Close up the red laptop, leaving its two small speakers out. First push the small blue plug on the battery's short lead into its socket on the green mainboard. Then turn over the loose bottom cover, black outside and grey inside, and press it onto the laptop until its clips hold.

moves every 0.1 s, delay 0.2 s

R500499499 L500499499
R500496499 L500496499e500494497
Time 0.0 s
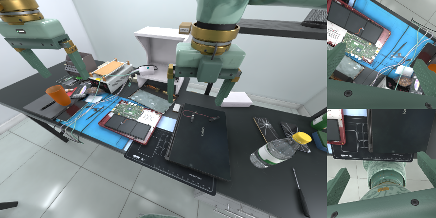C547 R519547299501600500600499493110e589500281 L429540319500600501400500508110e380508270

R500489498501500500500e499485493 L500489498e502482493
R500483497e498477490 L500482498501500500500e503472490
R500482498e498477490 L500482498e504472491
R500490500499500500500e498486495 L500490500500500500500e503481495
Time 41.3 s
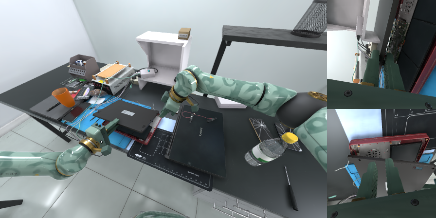C547 R497597330456590506480496402015e585547292 L447601324540519590492598483009e368549257

L507504498502502499500
L506504499
L503502499501501499500
hold
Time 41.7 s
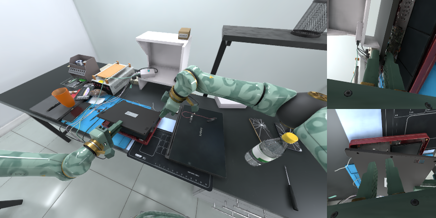C547 R497597330456590506480496402015e585547292 L451603323543516589494599485009e370552260

hold
hold
L500500500
L500501501
L500502500
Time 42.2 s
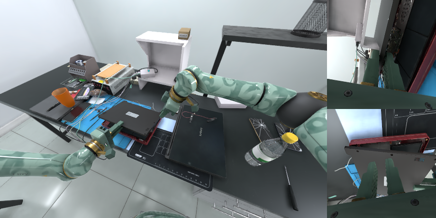C547 R497597330456590506480496402015e585547292 L451604323543516589494599485009e370552261

L500502500
hold
hold
hold
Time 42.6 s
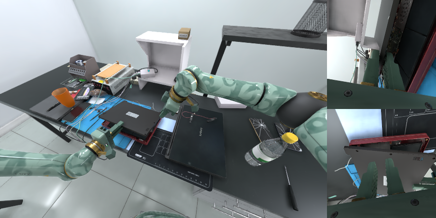C547 R497597330456590506480496402015e585547292 L451605324543515589494599486009e371553261

L500502499497499502500
L500503499493500503510
L500503499491500504503
L500502499491500504496
L500503499491500504500
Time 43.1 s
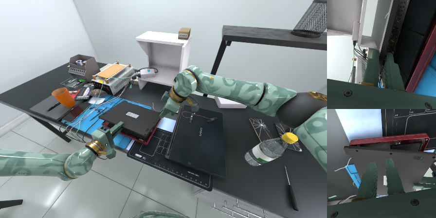C547 R497597330456590506480496402015e585547292 L451606323543520588492598482020e371552261

L500503499491500503503
L500503499492500504500
L500503499492500504503
L500503499492500504500
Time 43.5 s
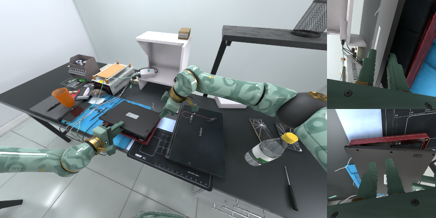C547 R497597330456590506480496402015e585547292 L451607323541533585487594469019e370549260

L500503499492500503500
L501503500491500503500
L501503500491500504503
L501503500492500504500
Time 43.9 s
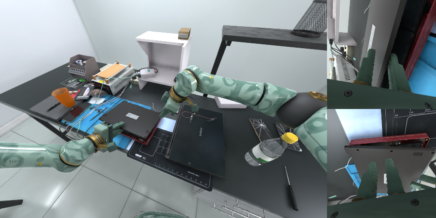C547 R497597330456590506480496402015e585547292 L451609323539545580483589459022e370547261

L500503500492500504504
L500503500492500504500
L500503499492500503500
L499502497494500502500
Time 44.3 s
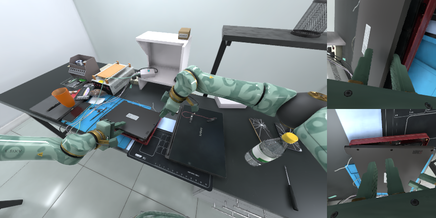C547 R497597330456590506480496402015e585547292 L451610323537557574478582448029e370544264

L498502495497500501500
L497502493
L497503493
L497503495
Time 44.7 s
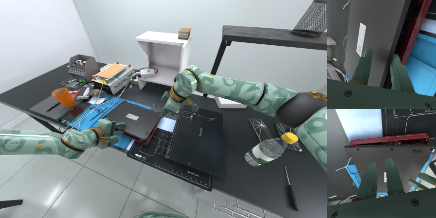C547 R497597330456590506480496402015e585547292 L451611322535564569475577441029e371542265

L498503496
L498503496
L498503495
L498502495
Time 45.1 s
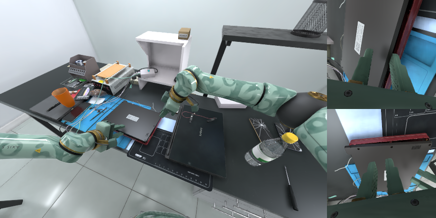C547 R497597330456590506480496402015e585547292 L450613320535564569475577441029e370542263

L498501495
L498499493
L497498492
L498498494
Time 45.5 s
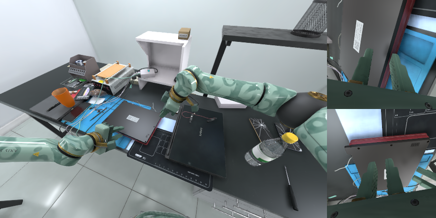C547 R497597330456590506480496402015e585547292 L449614318535564569475577441029e369543262

hold
hold
hold
L500489499496500502493
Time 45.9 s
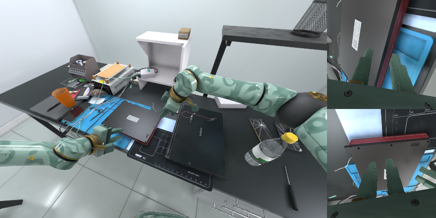C547 R497597330456590506480496402015e585547292 L448614316535564569475577441029e368543260

L500479499492500503485e500480502
L501475501489498504500e505466513
L502478504488495504500e511461522
L503487510487491503500e518465529
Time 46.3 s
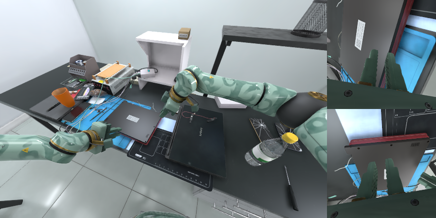C547 R497597330456590506480496402015e585547292 L448608316533569564474572436014e368539260

L504497513487488502497e522479531
L505503516488486502500e522488531
L506504516489486502500e521493528
L506504516489486501500e523492526
